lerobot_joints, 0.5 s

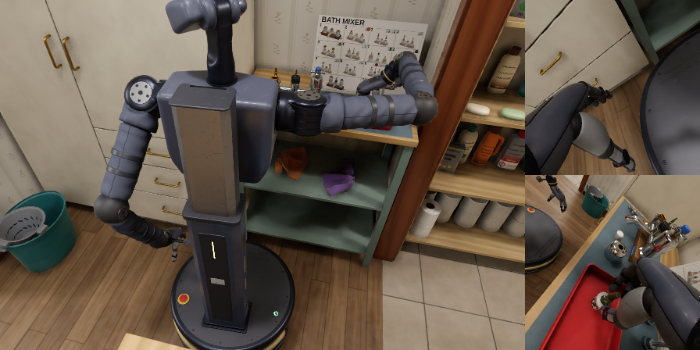R joints 82 76 -83 80 125 -85 -85, 469 -438 914, 0 0 -100, 6 100 0, 13, tips 15 27 124, 15 67 125, 7 43 70, -10 41 62, -21 39 57. L joints -46 13 -13 74 52 14 -36, 68 242 409, 0 0 -100, -100 0 0, 96, tips 15 12 123, 21 -106 124, 4 -106 125, -13 -107 122, -28 -104 102. Torso joints 626. Base. Camera -770 -228 1673, 72 10 -68, 16 -99 1
{"right_j1.pos": 82.0, "right_j2.pos": 76.2, "right_j3.pos": -82.8, "right_j4.pos": 79.6, "right_j5.pos": 125.2, "right_j6.pos": -85.2, "right_j7.pos": -85.1, "right_grip.pos": 14, "right_thumb_x.pos": 15.2, "right_thumb_y.pos": 26.9, "right_thumb_z.pos": 124.4, "right_index_x.pos": 15.1, "right_index_y.pos": 67.0, "right_index_z.pos": 125.1, "right_middle_x.pos": 6.7, "right_middle_y.pos": 42.9, "right_middle_z.pos": 69.9, "right_ring_x.pos": -9.5, "right_ring_y.pos": 41.2, "right_ring_z.pos": 62.4, "right_little_x.pos": -20.9, "right_little_y.pos": 38.6, "right_little_z.pos": 57.1, "left_j1.pos": -46.4, "left_j2.pos": 13.4, "left_j3.pos": -12.9, "left_j4.pos": 74.4, "left_j5.pos": 51.8, "left_j6.pos": 14.5, "left_j7.pos": -36.1, "left_grip.pos": 100, "left_thumb_x.pos": 15.0, "left_thumb_y.pos": 12.0, "left_thumb_z.pos": 123.1, "left_index_x.pos": 21.1, "left_index_y.pos": -105.7, "left_index_z.pos": 124.2, "left_middle_x.pos": 4.0, "left_middle_y.pos": -106.2, "left_middle_z.pos": 125.3, "left_ring_x.pos": -12.5, "left_ring_y.pos": -106.9, "left_ring_z.pos": 121.5, "left_little_x.pos": -28.1, "left_little_y.pos": -104.4, "left_little_z.pos": 102.2, "t1.pos": 625.7, "forward.pos": 0.0, "left.pos": 0.0, "turn_left.pos": 0.0}

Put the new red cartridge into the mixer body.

{"right_j1.pos": 87.8, "right_j2.pos": 75.2, "right_j3.pos": -78.1, "right_j4.pos": 79.0, "right_j5.pos": 124.3, "right_j6.pos": -93.3, "right_j7.pos": -78.5, "right_grip.pos": 14, "right_thumb_x.pos": 15.5, "right_thumb_y.pos": 27.3, "right_thumb_z.pos": 124.4, "right_index_x.pos": 14.9, "right_index_y.pos": 66.8, "right_index_z.pos": 125.0, "right_middle_x.pos": 5.7, "right_middle_y.pos": 42.7, "right_middle_z.pos": 73.7, "right_ring_x.pos": -9.8, "right_ring_y.pos": 41.2, "right_ring_z.pos": 65.5, "right_little_x.pos": -21.0, "right_little_y.pos": 38.5, "right_little_z.pos": 58.2, "left_j1.pos": -46.4, "left_j2.pos": 13.4, "left_j3.pos": -12.9, "left_j4.pos": 74.4, "left_j5.pos": 51.8, "left_j6.pos": 14.4, "left_j7.pos": -36.1, "left_grip.pos": 100, "left_thumb_x.pos": 15.0, "left_thumb_y.pos": 12.0, "left_thumb_z.pos": 123.1, "left_index_x.pos": 21.1, "left_index_y.pos": -105.6, "left_index_z.pos": 124.2, "left_middle_x.pos": 4.0, "left_middle_y.pos": -106.2, "left_middle_z.pos": 125.3, "left_ring_x.pos": -12.6, "left_ring_y.pos": -106.9, "left_ring_z.pos": 121.5, "left_little_x.pos": -28.2, "left_little_y.pos": -104.4, "left_little_z.pos": 102.2, "t1.pos": 625.8, "forward.pos": 0.0, "left.pos": 0.0, "turn_left.pos": 0.0}
